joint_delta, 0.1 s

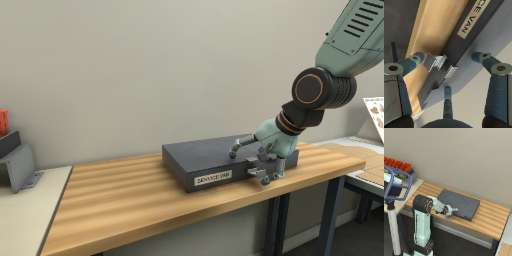R joints 0 -4 142 1 -7 -1, 409 -1 61, 61 0 -79, 79 0 61, 102, tips 0 -59 147, 51 29 146, -51 29 147. Torso joints 162. Base. Camera 36 352 268, 89 -39 -23, -40 -91 0

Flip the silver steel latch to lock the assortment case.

R500511482503507497501t500499500i500500500m500500500
